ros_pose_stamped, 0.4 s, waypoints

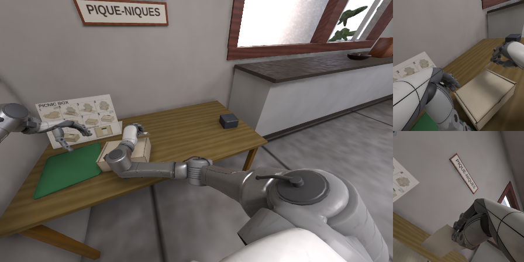R 785 -96 992, 63 -50 -59, 53 -27 80, 0, tips 17 43 134, 25 54 135, 6 56 135, -11 50 130. L 812 157 1031, -18 -25 -95, -78 63 -2, 87, tips 10 1 134, 25 -103 136, 6 -103 135, -11 -103 131. Base. Head -34 38. Camera 129 -47 1453, 65 -44 -62, -56 -83 0
right_pose: {position: {x: 0.7853, y: -0.0959, z: 0.9922}, orientation: {x: 0.779, y: 0.435, z: 0.173, w: 0.417}}
right_gripper: {position: 0.0000}
right_thumb: {thumb_x: 0.0174, thumb_y: 0.0434, thumb_z: 0.1336}
right_index: {index_x: 0.0255, index_y: 0.0542, index_z: 0.1354}
right_middle: {middle_x: 0.0063, middle_y: 0.0562, middle_z: 0.1352}
right_ring: {ring_x: -0.0107, ring_y: 0.0505, ring_z: 0.1298}
left_pose: {position: {x: 0.8118, y: 0.1568, z: 1.0305}, orientation: {x: 0.423, y: -0.893, z: 0.075, w: 0.134}}
left_gripper: {position: 0.0872}
left_thumb: {thumb_x: 0.0102, thumb_y: 0.0006, thumb_z: 0.1337}
left_index: {index_x: 0.0249, index_y: -0.1027, index_z: 0.1356}
left_middle: {middle_x: 0.0062, middle_y: -0.1030, middle_z: 0.1355}
left_ring: {ring_x: -0.0111, ring_y: -0.1033, ring_z: 0.1309}
base: {forward: 0.0000, left: 0.0000, turn_left: 0.000}
head: {pan: -0.589, tilt: 0.668}

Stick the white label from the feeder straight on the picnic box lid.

right_pose: {position: {x: 0.8025, y: -0.0130, z: 0.9928}, orientation: {x: 0.781, y: 0.432, z: 0.174, w: 0.416}}
right_thumb: {thumb_x: 0.0144, thumb_y: 0.0594, thumb_z: 0.1275}
right_index: {index_x: 0.0224, index_y: 0.0432, index_z: 0.1307}
right_middle: {middle_x: 0.0059, middle_y: 0.0503, middle_z: 0.1322}
right_ring: {ring_x: -0.0107, ring_y: 0.0503, ring_z: 0.1297}
left_pose: {position: {x: 0.8118, y: 0.1575, z: 1.0303}, orientation: {x: 0.423, y: -0.893, z: 0.075, w: 0.134}}
left_gripper: {position: 0.0873}
left_thumb: {thumb_x: 0.0103, thumb_y: 0.0004, thumb_z: 0.1339}
left_index: {index_x: 0.0246, index_y: -0.1027, index_z: 0.1354}
left_middle: {middle_x: 0.0062, middle_y: -0.1031, middle_z: 0.1355}
left_ring: {ring_x: -0.0111, ring_y: -0.1039, ring_z: 0.1309}
base: {forward: 0.0002, left: 0.0001, turn_left: 0.000}
